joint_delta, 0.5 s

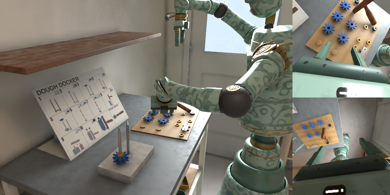R joints 134 23 -107 80 -95 116 -165, 495 -120 361, 0 0 -100, 0 -100 0, 110. L joints 58 71 -63 108 119 -63 153, 470 267 96, 23 -59 -78, -93 -36 0, 66. Torso joints 339. Base. Camera 179 1216 552, 34 -87 -36, -93 -36 -1

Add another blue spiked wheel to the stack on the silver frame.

L542293459424474417496500 B500500500
